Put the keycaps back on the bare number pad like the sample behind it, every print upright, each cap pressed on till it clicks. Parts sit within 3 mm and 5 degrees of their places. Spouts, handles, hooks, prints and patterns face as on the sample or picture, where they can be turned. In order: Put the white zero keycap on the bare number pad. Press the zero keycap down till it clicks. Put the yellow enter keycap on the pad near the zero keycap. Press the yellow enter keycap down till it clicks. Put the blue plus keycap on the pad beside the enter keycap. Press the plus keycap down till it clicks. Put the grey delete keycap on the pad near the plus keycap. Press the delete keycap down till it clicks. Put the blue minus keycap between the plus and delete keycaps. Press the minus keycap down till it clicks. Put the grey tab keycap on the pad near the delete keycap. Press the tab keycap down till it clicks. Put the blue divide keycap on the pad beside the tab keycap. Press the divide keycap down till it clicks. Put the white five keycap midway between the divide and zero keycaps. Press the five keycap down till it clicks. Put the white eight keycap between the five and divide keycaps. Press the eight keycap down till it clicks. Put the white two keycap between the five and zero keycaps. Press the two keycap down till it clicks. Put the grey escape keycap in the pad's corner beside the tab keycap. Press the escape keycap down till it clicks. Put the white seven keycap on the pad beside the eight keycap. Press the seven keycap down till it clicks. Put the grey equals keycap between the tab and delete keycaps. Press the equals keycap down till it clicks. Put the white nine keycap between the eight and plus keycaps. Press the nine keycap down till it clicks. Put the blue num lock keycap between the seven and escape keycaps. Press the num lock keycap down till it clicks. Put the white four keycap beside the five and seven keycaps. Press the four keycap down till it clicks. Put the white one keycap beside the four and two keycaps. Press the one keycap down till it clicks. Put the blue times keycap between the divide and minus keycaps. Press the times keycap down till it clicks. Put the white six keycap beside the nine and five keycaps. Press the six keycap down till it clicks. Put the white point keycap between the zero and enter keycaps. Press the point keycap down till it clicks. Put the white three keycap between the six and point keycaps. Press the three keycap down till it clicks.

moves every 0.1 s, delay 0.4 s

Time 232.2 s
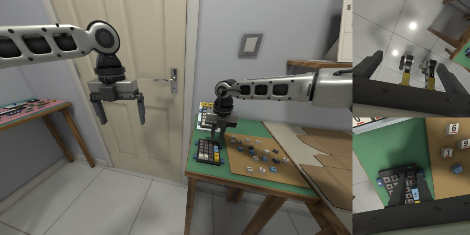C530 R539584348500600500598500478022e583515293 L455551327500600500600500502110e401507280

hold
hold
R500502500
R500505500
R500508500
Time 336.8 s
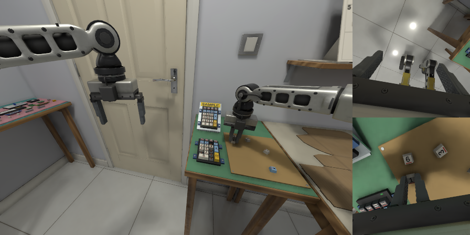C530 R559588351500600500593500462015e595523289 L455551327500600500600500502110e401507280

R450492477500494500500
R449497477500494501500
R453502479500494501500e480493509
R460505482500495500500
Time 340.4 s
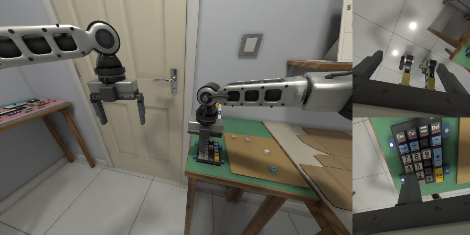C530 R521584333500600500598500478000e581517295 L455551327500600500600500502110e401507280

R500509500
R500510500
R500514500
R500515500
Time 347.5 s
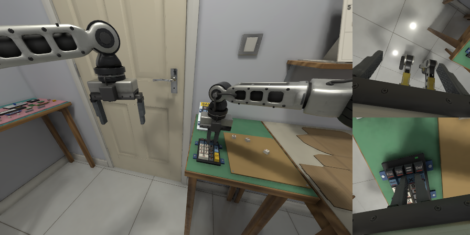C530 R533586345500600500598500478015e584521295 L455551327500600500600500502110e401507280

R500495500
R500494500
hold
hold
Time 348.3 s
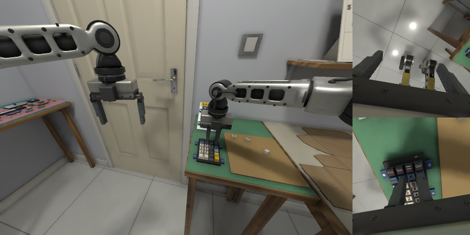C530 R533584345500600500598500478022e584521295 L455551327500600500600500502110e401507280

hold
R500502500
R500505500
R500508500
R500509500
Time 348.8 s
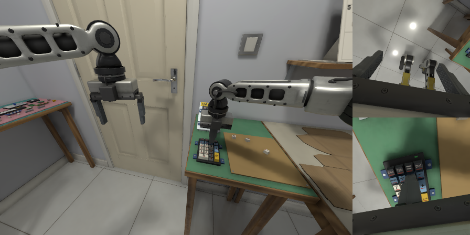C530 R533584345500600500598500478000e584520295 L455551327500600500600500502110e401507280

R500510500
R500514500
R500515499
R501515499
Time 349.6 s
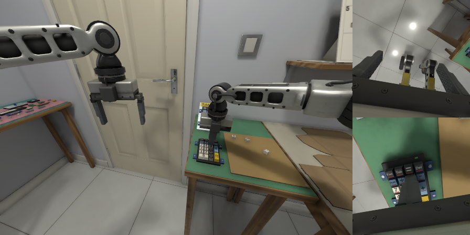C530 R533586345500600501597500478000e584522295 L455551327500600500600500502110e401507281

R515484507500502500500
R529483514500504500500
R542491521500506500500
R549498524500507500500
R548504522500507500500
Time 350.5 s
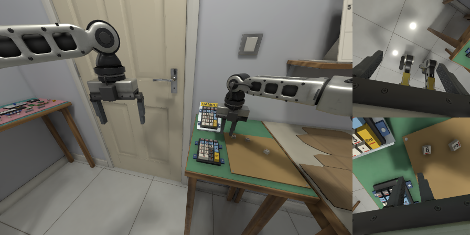C530 R553581355500600500595500468026e588522293 L455551327500600500600500502110e401507280

R501501501
hold
hold
R500506500501499500500
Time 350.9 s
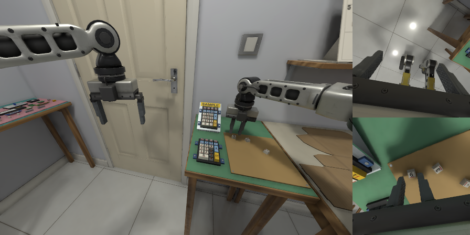C530 R564584360499600499593500463026e589525293 L455551327500600500600500502110e401507280

R500511500
R500511500500499500500
R500509500
R500506500
hold
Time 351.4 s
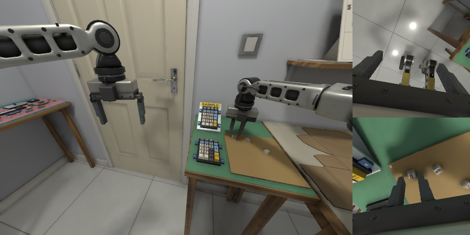C530 R564585360500600500593500464026e590526293 L455551327500600500600500502110e401507280

hold
R500500500500500500474
hold
hold
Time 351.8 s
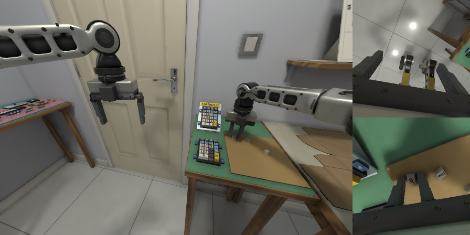C530 R564589360500600500594500465026e590528293 L455551327500600500600500502110e401507280

hold
hold
hold
R500494500
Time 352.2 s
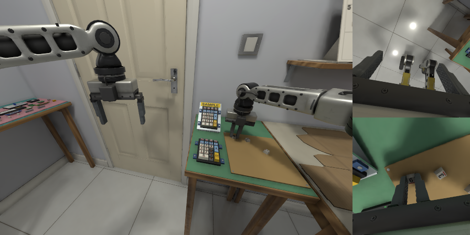C530 R564589360500600500594500465015e590528293 L455551327500600500600500502110e401507280

R498488499
R491487494500499500500e500489498
R482490487500498500500
R471489479500496500500
R463488473500495500500
R458492469499495500500
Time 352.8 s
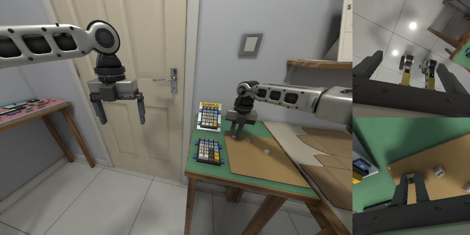C530 R563587360500600500594500465015e590526293 L455551327500600500600500502110e401507280

R456497468499495500500
R460502471499496500500
R466504476500496500500
R476505484500497501500
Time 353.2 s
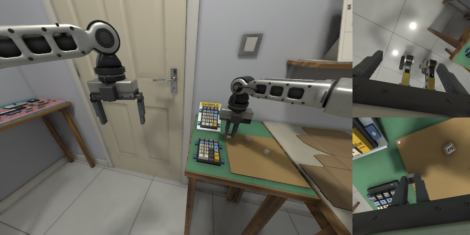C530 R552582351500600501595500470015e591521291 L455551327500600500600500502110e401507280

R486505490
R494504495
hold
hold
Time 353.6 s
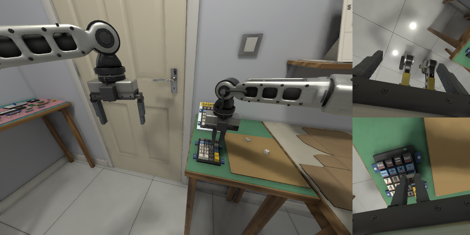C530 R534582338501600500597499477015e589519292 L455551327500600500600500502110e401507280

R500503501
R500506500
R501506500
R501505500
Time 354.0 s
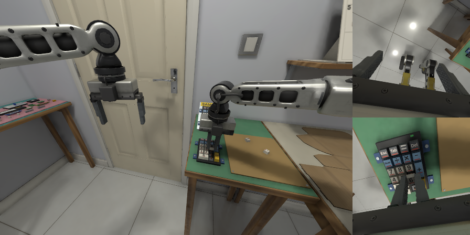C530 R531583336500600500597500478015e588519292 L455551327500600500600500502110e401507280

hold
hold
hold
R500500500500500500510
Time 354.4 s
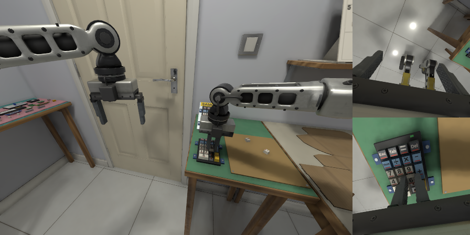C530 R531585336500600500597500478015e588520292 L455551327500600500600500502110e401507280

R500500500500500500507
hold
hold
R500498500
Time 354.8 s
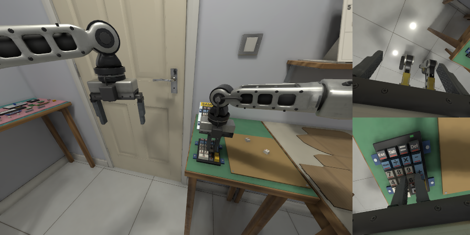C530 R531586336500600500597500478017e588520293 L455551327500600500600500502110e401507280

R500494500
R500494500
R500497500
hold
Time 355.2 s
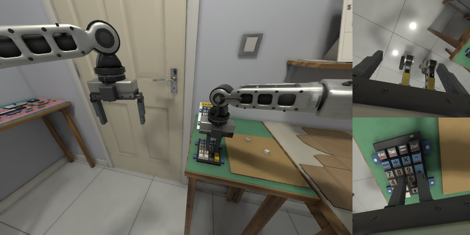C530 R531586336500600500597500478022e588520293 L455551327500600500600500502110e401507280

hold
R500500500500499500478
hold
hold
hold
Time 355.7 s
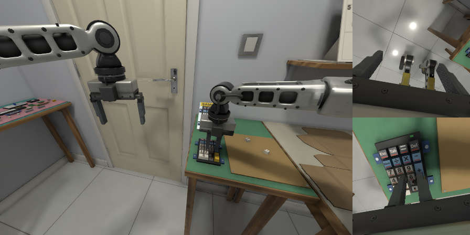C530 R531584336500600500597500478022e588520292 L455551327500600500600500502110e401507280

R500501500
R500503500
R500506500
R500509500
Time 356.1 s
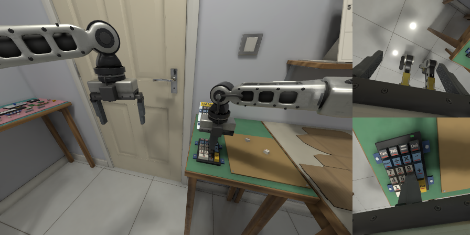C530 R531584336500600500598500478000e588520292 L455551327500600500600500502110e401507280

R500510500
R500512500
R500514500
R500514500
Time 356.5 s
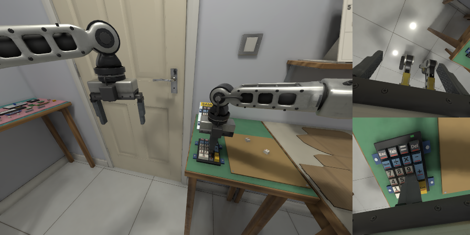C530 R531586336500600500598500478000e588520292 L455551327500600500600500502110e401507280

hold
hold
R500503500e498496500
R503491500499501500526e500492498
R515484500500507500500
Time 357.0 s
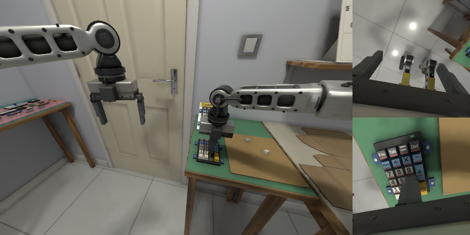C530 R531586336500600501598501478000e588521293 L455551327500600500600500502110e401507281

R530483500500513500500
R543490501500518500500
R551495501500522500500
R554498500500523500500
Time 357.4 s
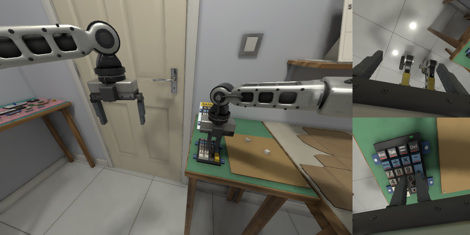C530 R532584336500600500597500477026e588519292 L455551327500600500600500502110e401507280

R555500501500523500500
R555501501500523500500
R553502501500523499500e518503480
R548505500500521499500e514503483
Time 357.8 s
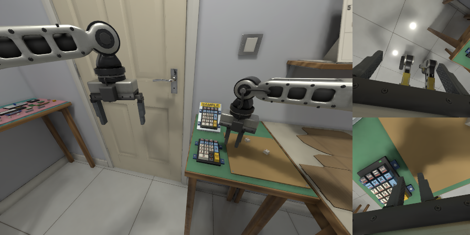C530 R552580336500600500586500449026e599519285 L455551327500600500600500502110e401507280

R541508500500517500500
R528510500500512500500
R516510501500507499500
R507505501500503499500
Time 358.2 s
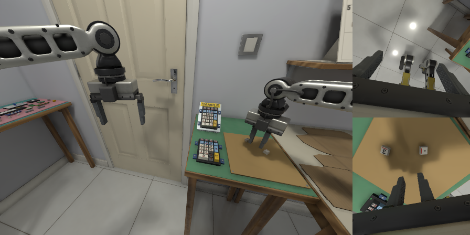C530 R576581337500600500563500422026e610521275 L455551327500600500600500502110e401507280

hold
hold
hold
R500506499
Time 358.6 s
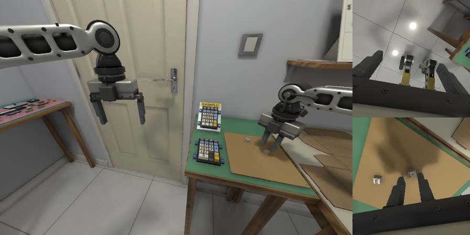C530 R587584337500600500550500413026e613523271 L455551327500600500600500502110e401507280

R500511499
R500511499
R500509500
R500506500
hold
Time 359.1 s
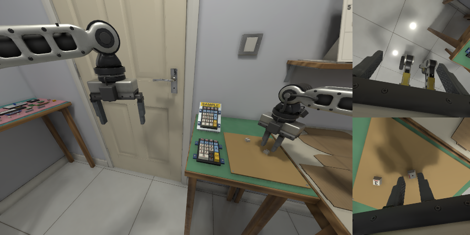C530 R587585337500600500550500413026e614524270 L455551327500600500600500502110e401507280

hold
R500500500500500500474
hold
hold
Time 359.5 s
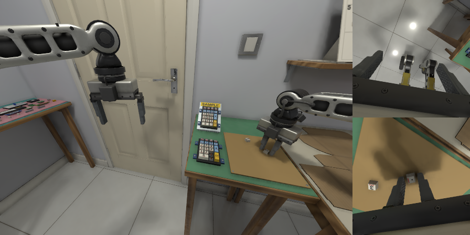C530 R587589337500600500550500413026e614525271 L455551327500600500600500502110e401507280

hold
hold
hold
R500494500
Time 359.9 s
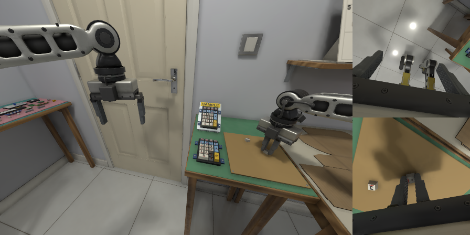C530 R587589337500600500550500413015e614525271 L455551327500600500600500502110e401507280

R499488500500498500500
R492487499500490500500
R484490498500480500500
R473489496500469500500
R465488494500460500500e493492507
R460491493500454500500e490490510
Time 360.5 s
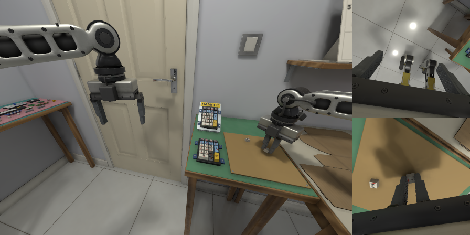C530 R587587337500600500551500414015e614525270 L455551327500600500600500502110e401507280

R459496493499452501500
R459499494500451501500
R459500493500451500500
R459500493500451500500
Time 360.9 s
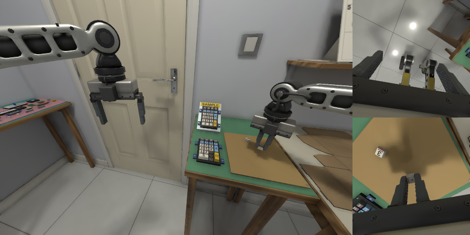C530 R576582335500600500583500445015e612522273 L455551327500600500600500502110e401507280

R459500494500451500500
R459501493500451501500e481498517
R459501493500452501500e479497517
R463503494500457500500e479498516
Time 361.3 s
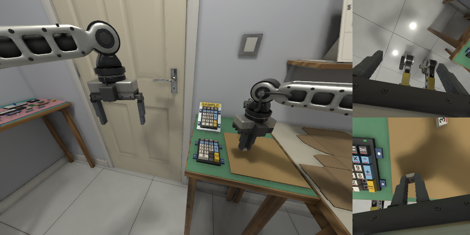C530 R557581332500600500599500516015e606521279 L455551327500600500600500502110e401507280

R469505495500463500500
R479506497500474501500
R488505498500485501500
R495503499500493500500
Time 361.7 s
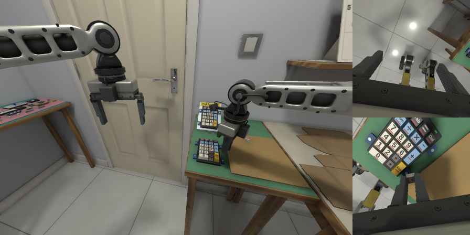C530 R539581328500600500561500579015e597520286 L455551327500600500600500502110e401507280

hold
hold
hold
hold
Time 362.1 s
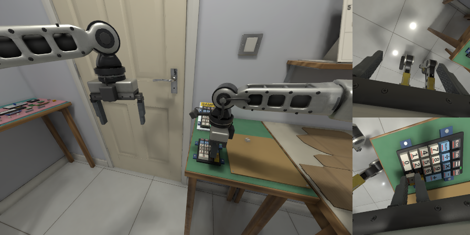C530 R529583326500600500524500597015e591521291 L455551327500600500600500502110e401507280

R501504500
R501507500
R501508499
R500506499
R500504500
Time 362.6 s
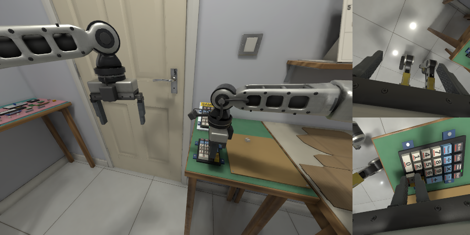C530 R529584326500600500522500598015e591521291 L455551327500600500600500502110e401507280

R500502501500500500510
R500501500500500500507
hold
R500500500
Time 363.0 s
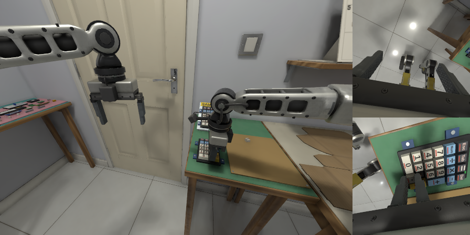C530 R529587326500600500522500598015e591522291 L455551327500600500600500502110e401507280

R500499501
R499494501
R499490500
R499492499
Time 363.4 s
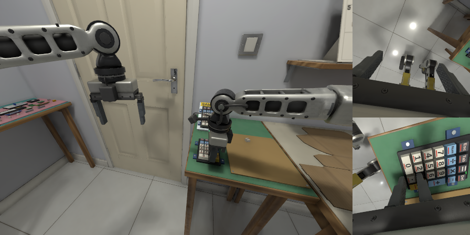C530 R529587326500600500522500598022e591523291 L455551327500600500600500502110e401507280

hold
R500500500
hold
R500500500500500500478
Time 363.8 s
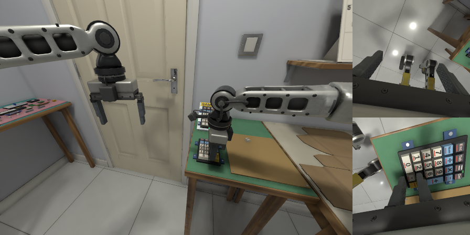C530 R529584326500600500522500598022e591522291 L455551327500600500600500502110e401507280

hold
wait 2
R500501500
R500504500
R501507500
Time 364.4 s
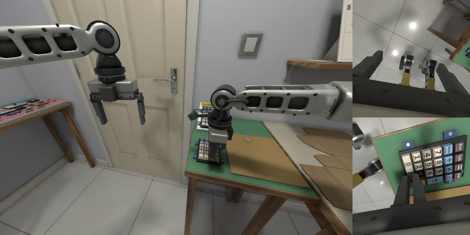C530 R529584326500600500522500598000e591521291 L455551327500600500600500502110e401507280

R500508500
R500509500
R500512500
R500515500
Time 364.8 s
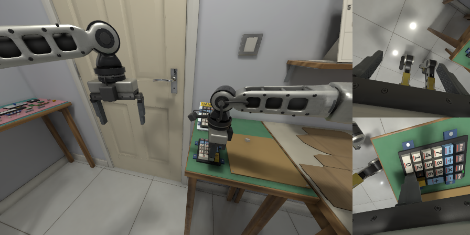C530 R529585326500600500522500598000e591522291 L455551327500600500600500502110e401507280

hold
hold
R500503500
R502491501499500500526
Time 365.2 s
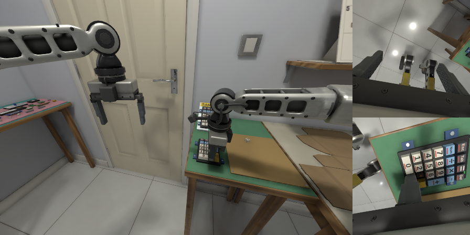C530 R529586327500600501522499598000e591523292 L455551327500600500600500502110e401507281

R513484508500498500500
R526483515500495500500
R538490522500492500500
R545495526500491500500e516503489
R547498527500491500500e513504491
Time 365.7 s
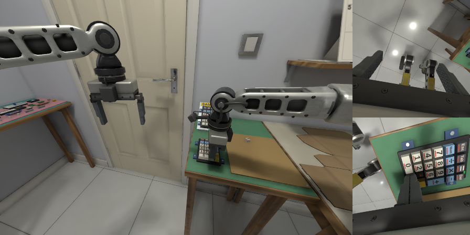C530 R529585326500600500522500598015e591522291 L455551327500600500600500502110e401507280

R547500527500491500500e510505493
R548502527500491500500e507505495
R547503526500491500500
R542505523500491499500
